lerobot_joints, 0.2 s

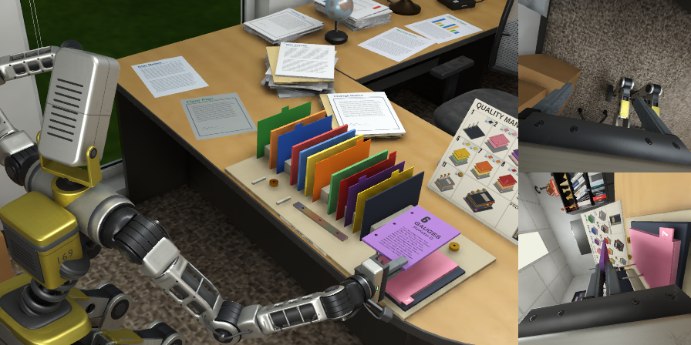R joints 19 36 56 82 68 -57 40, 456 -682 860, 98 -21 0, 0 0 -100, 6. L joints -3 115 29 117 -56 99 -143, 309 331 919, 0 0 -100, 0 -100 0, 110. Torso joints 182. Base. Camera -665 -1153 1972, 62 51 -59, 65 -76 2
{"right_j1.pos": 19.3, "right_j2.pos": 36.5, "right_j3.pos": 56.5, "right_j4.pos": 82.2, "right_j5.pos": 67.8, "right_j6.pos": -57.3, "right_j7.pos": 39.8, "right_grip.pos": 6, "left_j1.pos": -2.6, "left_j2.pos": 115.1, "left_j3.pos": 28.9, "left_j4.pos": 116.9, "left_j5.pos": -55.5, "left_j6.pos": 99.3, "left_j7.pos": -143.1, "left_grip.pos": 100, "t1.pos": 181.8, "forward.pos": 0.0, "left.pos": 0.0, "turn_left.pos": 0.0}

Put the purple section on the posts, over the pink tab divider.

{"right_j1.pos": 19.4, "right_j2.pos": 36.5, "right_j3.pos": 57.5, "right_j4.pos": 79.3, "right_j5.pos": 70.0, "right_j6.pos": -56.9, "right_j7.pos": 36.1, "right_grip.pos": 0, "left_j1.pos": -2.5, "left_j2.pos": 115.1, "left_j3.pos": 28.9, "left_j4.pos": 116.9, "left_j5.pos": -55.6, "left_j6.pos": 99.4, "left_j7.pos": -143.1, "left_grip.pos": 100, "t1.pos": 181.9, "forward.pos": 0.0, "left.pos": 0.0, "turn_left.pos": 0.0}
